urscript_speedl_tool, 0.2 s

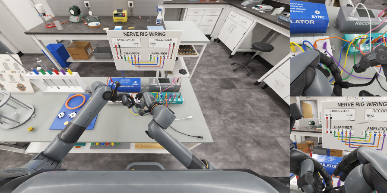R -43 478 337, -61 75 27, 8 -27 96, 28, tips 17 25 123, 26 69 124, 6 68 125, -13 41 67. L -74 529 339, 67 60 -44, -6 -54 -84, 0, tips 16 -35 107, 25 -55 109, 6 -45 64, -14 -43 56. Base. Head 0 52. Camera 661, 0 79 62, 100 0 0

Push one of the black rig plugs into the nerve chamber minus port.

speedl(in_tool([0.003, -0.012, 0.009, -0.02, 0.00, 0.04]), a=5) # right
rq_move(182) # right
set_thumb([0.000, 0.000, 0.000]) # right
set_index([0.000, 0.000, 0.000]) # right
set_middle([0.000, 0.000, 0.000]) # right
set_ring([0.000, 0.000, 0.000]) # right
speedl(in_tool([0.000, 0.000, 0.000, 0.00, 0.00, 0.00]), a=5) # left
rq_move(255) # left
set_thumb([0.000, 0.000, 0.000]) # left
set_index([0.000, 0.000, 0.000]) # left
set_middle([0.000, 0.000, 0.000]) # left
set_ring([0.000, 0.000, 0.000]) # left
set_base([0.000, 0.000, 0.00])
set_head([0.00, 0.00])
